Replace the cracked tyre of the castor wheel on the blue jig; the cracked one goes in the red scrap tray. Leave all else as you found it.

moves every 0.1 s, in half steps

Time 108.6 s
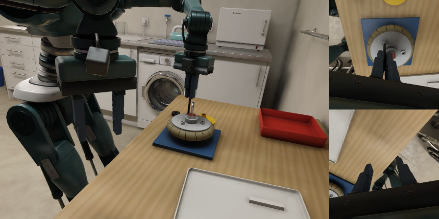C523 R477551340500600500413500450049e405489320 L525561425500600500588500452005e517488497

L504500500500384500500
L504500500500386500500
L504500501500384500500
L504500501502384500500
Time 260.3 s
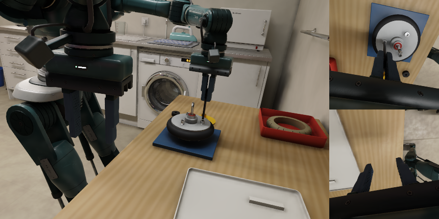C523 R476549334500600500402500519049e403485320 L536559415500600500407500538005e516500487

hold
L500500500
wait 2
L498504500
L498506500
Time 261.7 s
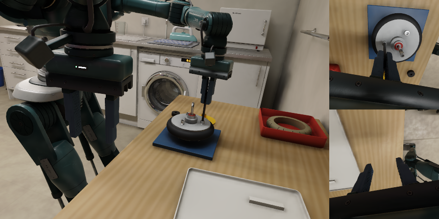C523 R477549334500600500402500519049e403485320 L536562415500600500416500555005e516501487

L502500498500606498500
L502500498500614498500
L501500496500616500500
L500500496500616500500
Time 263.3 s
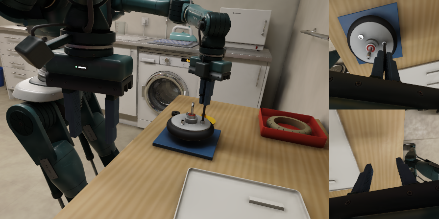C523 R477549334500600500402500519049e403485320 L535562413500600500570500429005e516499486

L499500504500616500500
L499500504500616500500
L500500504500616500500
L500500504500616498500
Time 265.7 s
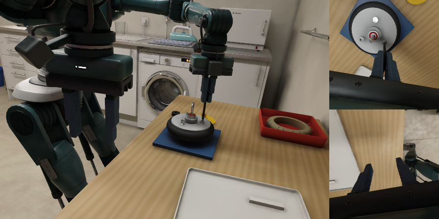C523 R477549334500600500402500519049e403485320 L536560413500600500599500512005e516498485

L502500502500386502500
L502500504500384502500
L502500504502384500500
L502500504502386500500
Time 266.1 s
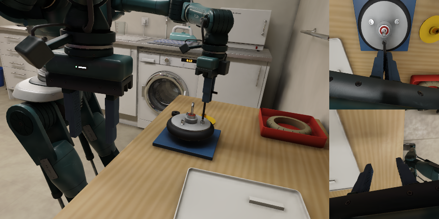C523 R477549334500600500402500519049e403485320 L536560414500600500545500589005e516498485

L500500504500384502500
L500500504500384502500
L500500504500386500500
L498500502502386500500
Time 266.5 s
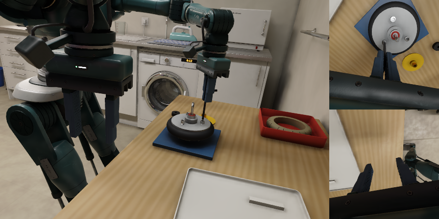C523 R477549334500600500402500519049e403485320 L537560415500600500461500592005e516498486

L496500502500388502500
L496500500500406502500
L498500502500430500500
L500500500500460500500
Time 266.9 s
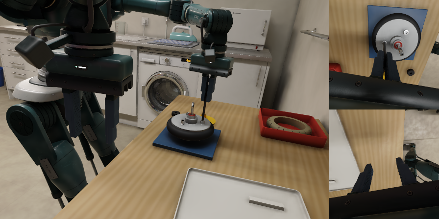C523 R477549334500600500402500519049e403485320 L536560415500600500411500545005e516499487

L500500500500482500500
hold
hold
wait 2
L500504500
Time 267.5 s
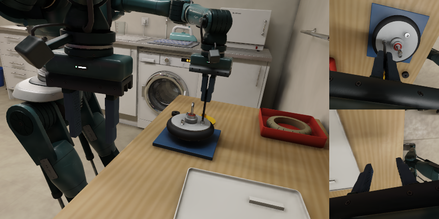C523 R477549334500600500402500519049e403485320 L536560415500600500407500538005e516499487

L500510500
L500512500
L500508500
hold
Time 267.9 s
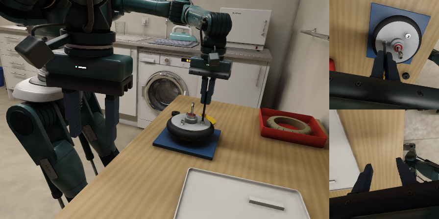C523 R477549334500600500402500519049e403485320 L536562415500600500408500538005e516500487

hold
hold
L502500500500526500500
L502500500500556500500
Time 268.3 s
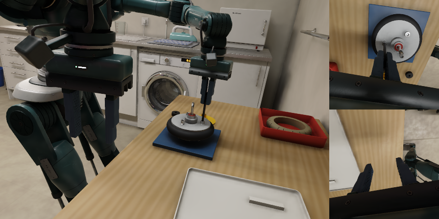C523 R476549334500600500402500519049e403485320 L536562415500600500414500551005e516500487

L502500498500584500500
L502500498500604498500
L502500498500614498500
L501500496500614500500
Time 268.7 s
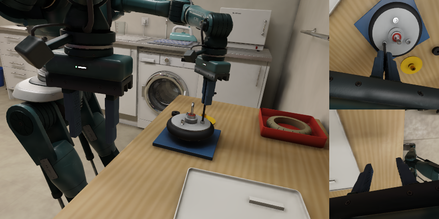C523 R477549334500600500402500519049e403485320 L537562414500600500475500597005e516499486

L500500496500614500500
L500500496500616498500
L498500498500616498500
L498500498500616500500
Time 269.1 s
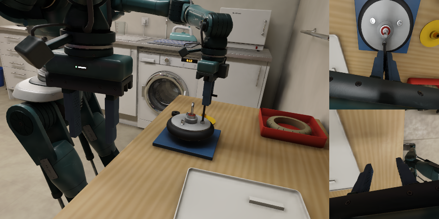C523 R476549334500600500402500519049e403485320 L536562413501600500558499582005e516499485

L498500498500616500500
L496500499500616500500
L496500500500616500500
L496500500500616500500
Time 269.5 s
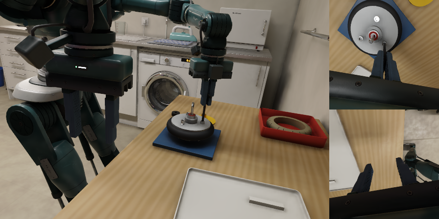C523 R477549334500600500402500519049e403485320 L536562413500600500600500508005e515499485

L496500502500616500500
L496500502500616500500
L496500502500616500500
L497500504500614500500
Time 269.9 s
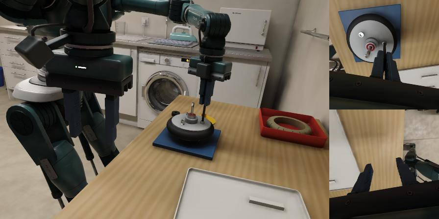C523 R477549334500600500402500519049e403485320 L535562413500600500570500429005e516498485

L499500504500614500500
L499500504500616500500
L499500504500616498500
L500500504500614498500
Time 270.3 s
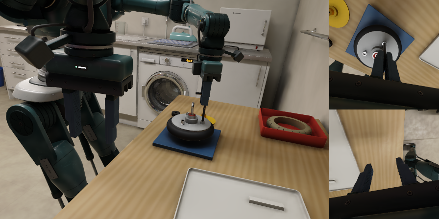C523 R477549334500600500402500519049e403485320 L535562414500600499490499400005e516498486

L500500504502616500500
L502500504502612500500
L502500504500594500500
L502498504500570500500
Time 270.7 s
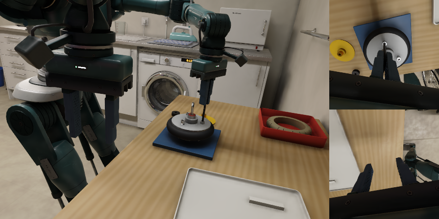C523 R476549334500600500402500519049e403485320 L535562415500600500429500430005e516498487

L500494502500534498500
L500488500502502498500
L500486500502474500500
L498492500500450500500
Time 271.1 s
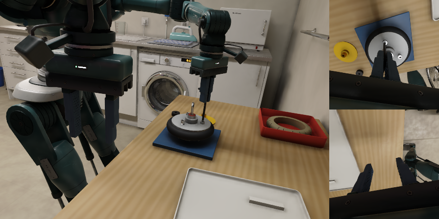C523 R476549334500600500402500519049e403485320 L535560415500600501428501431005e516497487

L498498498500422500500
L498500496500398502500
L497500494500388502500
L500500496500386500500
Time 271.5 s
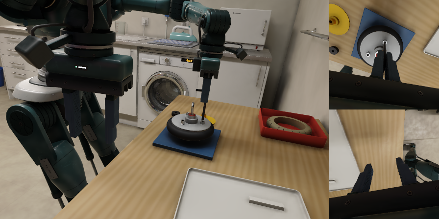C523 R477549334500600500402500519049e403485320 L535560414500600501484500401005e516497486

L501500496500384500500
L501500496500386500500
L501500496500386500500
L502500498500384500500
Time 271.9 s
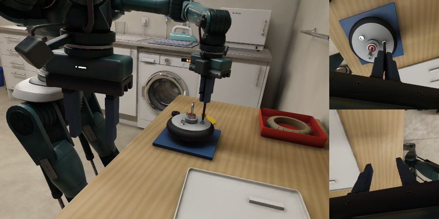C523 R477549334500600500402500519049e403485320 L535560413500600500573500432005e516497485

L504500498500384500500
L504500500500386500500
L504498500500386502500
L504498500500386502500
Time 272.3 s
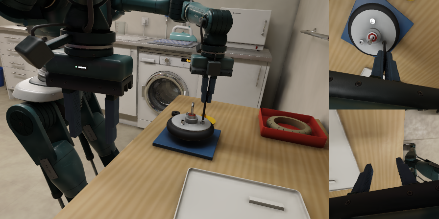C523 R477549334500600500402500519049e403485320 L536560413500600500599500512005e516497485

L504500500500384500500
L502500502502384500500
L502500504500384502500
L502500504500386502500
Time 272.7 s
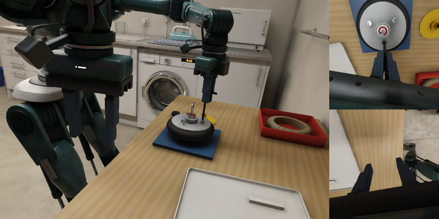C523 R476549334500600500402500519049e403485320 L536560414500600500554500584005e516497485

L502500504502386500500
L500500504502384500500
L500500504500386500500
L500500504500386502500
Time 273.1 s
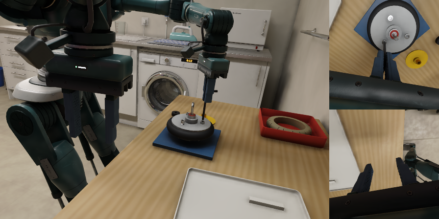C523 R476549334500600500402500519049e403485320 L537560414500600500471500596005e516498486

L498500502500384502500
L496500502500388502500
L496500502500406500500
L498500502502430500500
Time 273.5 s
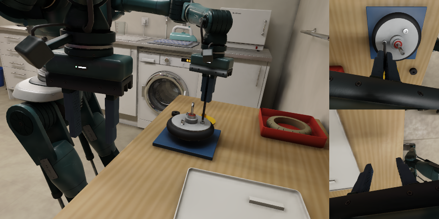C523 R477549334500600500402500519049e403485320 L536560415500600500413500550005e516498487

L500500502502460502500
L500500500500482500500
hold
hold
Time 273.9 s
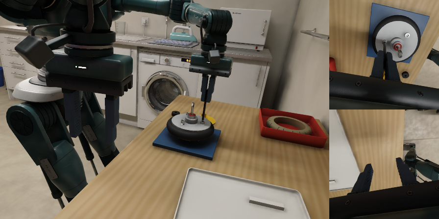C523 R476549334500600500402500519049e403485320 L536560415500600500407500538005e516498487

hold
L500504500
L500506500
L500510500
L500510500
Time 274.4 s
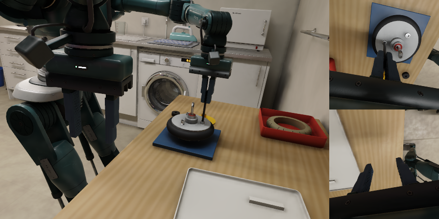C523 R477549334500600500402500519049e403485320 L536561415500600500407500538005e516499487

hold
L500502500
hold
hold
L502500500500526500500
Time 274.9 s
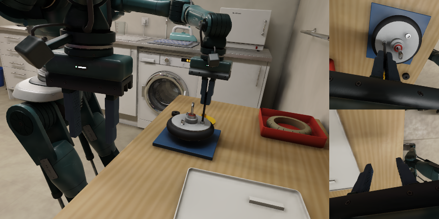C523 R476549334500600500402500519049e403485320 L536562415500600500407500538005e516499487

L502500500500556500500
L502500498500586500500
L502500498500606498500
L502500498500616498500
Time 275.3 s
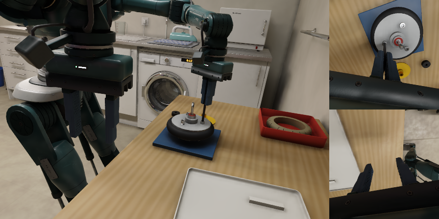C523 R477549334500600500402500519049e403485320 L536562415500600500445500584005e516499486

L501500496500616500500
L501500496500618500500
L500500496500618498500
L498500498500618498500
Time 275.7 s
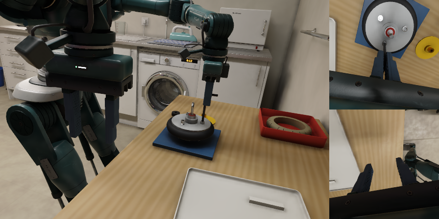C523 R476549334500600500402500519049e403485320 L537562414500600500530500595005e516499485

L498500498500618500500
L498500498500616500500
L496500499500616500500
L496500500500618498500
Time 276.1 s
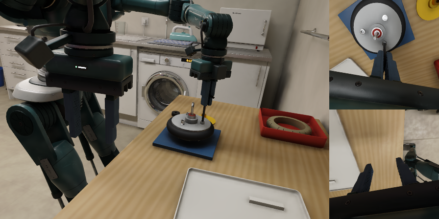C523 R476549334500600500402500519049e403485320 L536562413500600500593500537005e515498484

L496500500500618500500
L496500502500618500500
L496500502500618500500
L497500504500618500500
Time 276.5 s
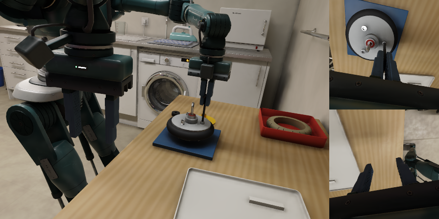C523 R477549334500600500402500519049e403485320 L535562413500600500587500451005e516498485

L499500504500614500500
L499500504500596500500
L500500504500574498500
L500500504500560498500
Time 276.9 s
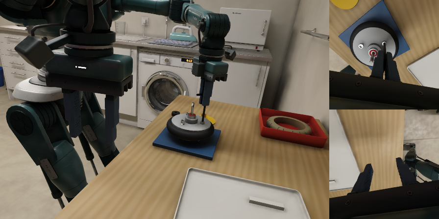C523 R477549334500600500402500519049e403485320 L535562414500600499533499406005e516498486

L500500502502552500500
L500500502502546500500
L500500502502540498500
L500500502500532498500
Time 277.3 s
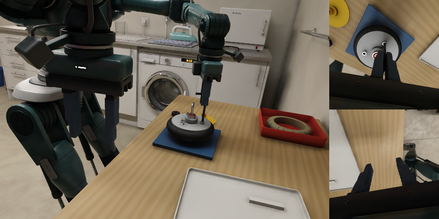C523 R476549334500600500402500519049e403485320 L535562414500600500499500400005e516498486

L500500502500524500500
L500500502500514500500
hold
hold
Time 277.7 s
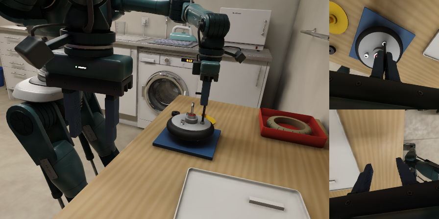C523 R477549334500600500402500519049e403485320 L535562414500600500488500401005e516498486

L500500500500492500500
L500500500500482500500
L500500500500486500500
L500496500
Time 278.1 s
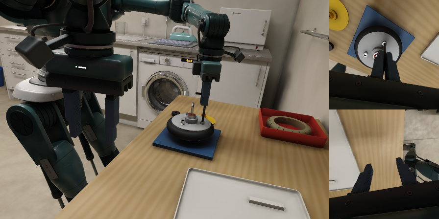C523 R477549334500600500402500519049e403485320 L535562414500600500496500400005e516498486

L500490500
L500484500502498500500
L500476500502484500500
L500472498500466500500
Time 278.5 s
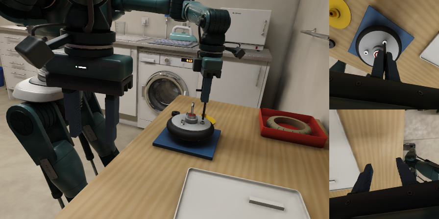C523 R477549334500600500402500519049e403485320 L535559414500600500501500400005e516496486

L500470498500434500500
L500472498500404502500
L498482500500392502500
L495494507500388500500
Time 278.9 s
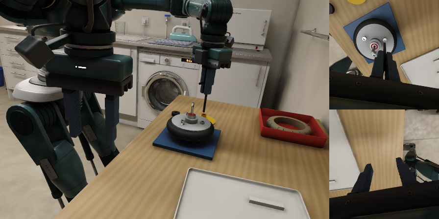C523 R476549334500600500402500519049e403485320 L535553414500600500561500421005e516493486

L488500516500388500500
L483500522500390500500
L479500529500388502500
L478500531500388502500
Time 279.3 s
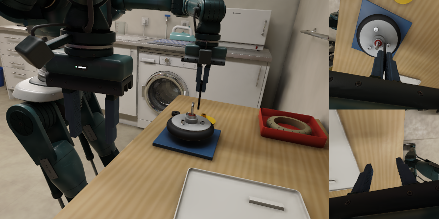C523 R477549334500600500402500519049e403485320 L531553418500600500600500493005e518493492

L480500531502388502500
L481500529502388502500
L487500522502388502500
L492500515500386502500
